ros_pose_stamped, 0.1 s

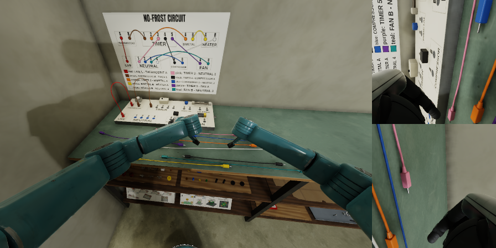R 590 -294 71, 0 -71 -71, 100 0 0, 14, tips 15 27 124, 15 67 125, 7 44 74. L 592 148 71, 0 71 -70, -100 0 0, 14, tips 15 -27 125, 15 -67 126, 6 -44 74. Base. Camera 147 8 525, 74 7 -66, 10 -100 0
right_pose: {position: {x: 0.5902, y: -0.2945, z: 0.0708}, orientation: {x: 0.654, y: 0.652, z: -0.270, w: 0.272}}
right_gripper: {position: 0.0136}
right_thumb: {thumb_x: 0.0151, thumb_y: 0.0268, thumb_z: 0.1242}
right_index: {index_x: 0.0155, index_y: 0.0668, index_z: 0.1255}
right_middle: {middle_x: 0.0066, middle_y: 0.0439, middle_z: 0.0739}
left_pose: {position: {x: 0.5919, y: 0.1481, z: 0.0710}, orientation: {x: -0.653, y: 0.652, z: 0.272, w: 0.273}}
left_gripper: {position: 0.0136}
left_thumb: {thumb_x: 0.0155, thumb_y: -0.0266, thumb_z: 0.1245}
left_index: {index_x: 0.0153, index_y: -0.0668, index_z: 0.1255}
left_middle: {middle_x: 0.0064, middle_y: -0.0436, middle_z: 0.0739}
base: {forward: 0.0000, left: 0.0000, turn_left: 0.000}

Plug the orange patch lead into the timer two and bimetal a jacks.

right_pose: {position: {x: 0.5902, y: -0.2953, z: 0.0644}, orientation: {x: 0.654, y: 0.653, z: -0.269, w: 0.271}}
right_gripper: {position: 0.0129}
right_thumb: {thumb_x: 0.0150, thumb_y: 0.0279, thumb_z: 0.1243}
right_index: {index_x: 0.0155, index_y: 0.0657, index_z: 0.1255}
right_middle: {middle_x: 0.0066, middle_y: 0.0441, middle_z: 0.0736}
left_pose: {position: {x: 0.5925, y: 0.1473, z: 0.0645}, orientation: {x: -0.654, y: 0.652, z: 0.270, w: 0.273}}
left_gripper: {position: 0.0129}
left_thumb: {thumb_x: 0.0154, thumb_y: -0.0280, thumb_z: 0.1240}
left_index: {index_x: 0.0153, index_y: -0.0651, index_z: 0.1250}
left_middle: {middle_x: 0.0064, middle_y: -0.0440, middle_z: 0.0737}
base: {forward: 0.0003, left: 0.0001, turn_left: 0.000}
